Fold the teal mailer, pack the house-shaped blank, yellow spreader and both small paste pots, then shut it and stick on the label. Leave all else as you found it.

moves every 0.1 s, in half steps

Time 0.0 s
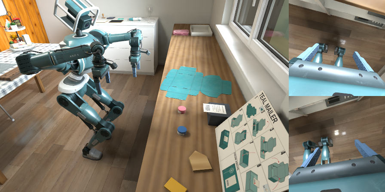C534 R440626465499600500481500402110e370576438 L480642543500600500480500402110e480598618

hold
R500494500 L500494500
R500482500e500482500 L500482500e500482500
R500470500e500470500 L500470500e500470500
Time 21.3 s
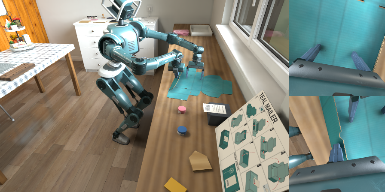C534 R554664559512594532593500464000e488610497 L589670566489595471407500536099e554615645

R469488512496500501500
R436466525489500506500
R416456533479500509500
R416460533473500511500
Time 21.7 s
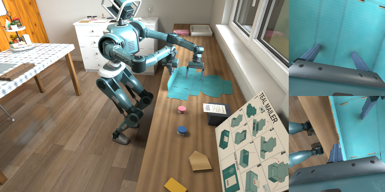C534 R541658564509597522593500464000e487606495 L589670566489595471407500536099e554615645

R443476522481500508500
hold
R497500500498500501500
hold
hold
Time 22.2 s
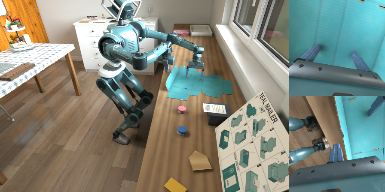C534 R536656566506599516593500464000e489602497 L589670566489595471407500536099e554615645

R486506483498528501500e484494487
R474512464496556501500e473488475
R470518455494570502500
R471520454496570501500
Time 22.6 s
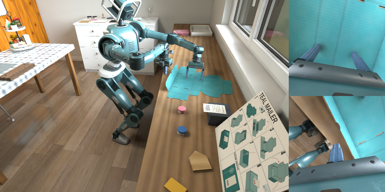C534 R531658560510599510577499436000e485601493 L589670566489595471407500536099e554615645

R476520453496568501500
R479522450497566500500
R482524448499564498500
R484528444499566496500
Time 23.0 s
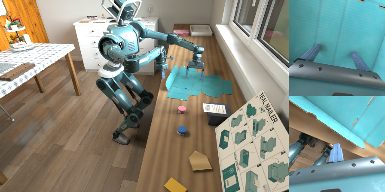C534 R526662550513599503539497408000e477603488 L589670566489595471407500536099e554615645

R484530441499568493500
R487532441500568490500
R492532451503568490500e462512484
R502530460505566491500
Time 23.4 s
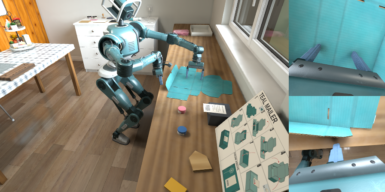C534 R523668539518598495491497400000e468606483 L589670566489595471407500536099e554615645

R531522468505552493500
R559516471505534496500
R574506475504516499500
R570502478
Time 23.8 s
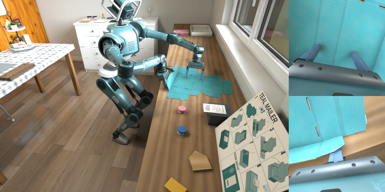C534 R533671533519598493464500407000e470608484 L589670566489595471407500536099e554615645

R569500491
R570500511
R563500535e563494537
R550500550e558496538
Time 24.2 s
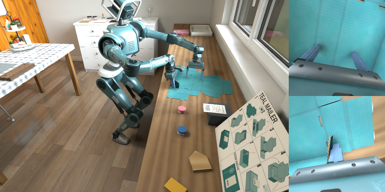C534 R546671535519598493464500407000e480608490 L589670566489595471407500536099e554615645

R531500562
R512502570
R488502566
R473502557
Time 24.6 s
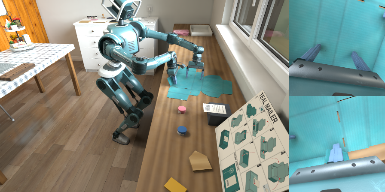C534 R549671548519598493464500407000e489609497 L589670566489595471407500536099e554615645

R479502532
R494502505
R512506463
R521504423
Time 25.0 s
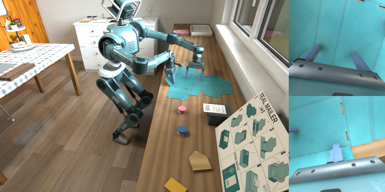C534 R548671549520598493464500407000e489610497 L589670566489595471407500536100e554615645

R499496402e448484457
R475488400501500502500
R503474406502500506500
R552466418506500513500
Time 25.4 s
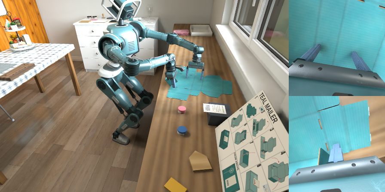C534 R547668529518598494464501407000e478607488 L589670566489595471407500536100e554615645

R583474427506500518500
R585488433506500518500
R577502437506500518500
R568514441507500515500
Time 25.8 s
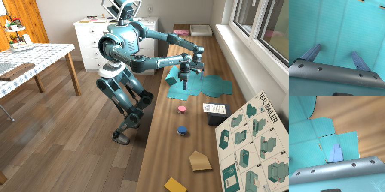C534 R564665514506600498464501407000e489605496 L589670566489595471407500536100e554615645

R554526449506500513500
R534538468
R515548490500500503500
R504544499
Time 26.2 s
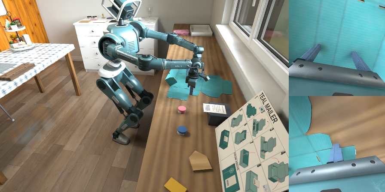C534 R571671507500600501464501407000e497609506 L589670566489595471407500536100e554615645

R503530500
R502514499
R502508499
hold
